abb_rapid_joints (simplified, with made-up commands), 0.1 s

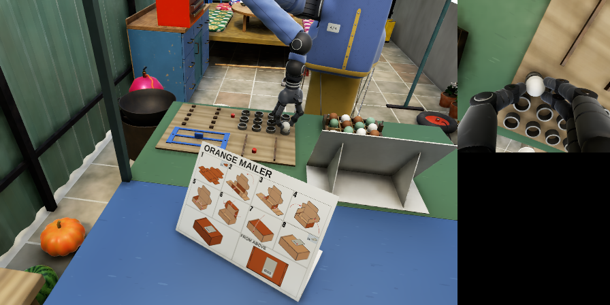R joints 111 27 -123 109 -62 10 -140, 723 -106 884, 0 1 -100, 63 -77 0, 28, tips 0 -25 176, 15 27 178, -15 25 178. Torso joints 666. Base. Camera 1977 146 1604, -75 -32 -59, -42 91 3
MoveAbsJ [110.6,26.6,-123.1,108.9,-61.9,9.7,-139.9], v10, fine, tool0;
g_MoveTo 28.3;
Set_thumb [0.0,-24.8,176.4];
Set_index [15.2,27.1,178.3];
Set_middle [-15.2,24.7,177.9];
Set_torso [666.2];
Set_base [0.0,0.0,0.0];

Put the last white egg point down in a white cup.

MoveAbsJ [113.0,26.7,-122.8,109.7,-62.6,11.8,-139.4], v150, fine, tool0;
g_MoveTo 13.5;
Set_thumb [0.0,-15.3,173.3];
Set_index [15.2,19.1,176.3];
Set_middle [-15.2,18.6,176.1];
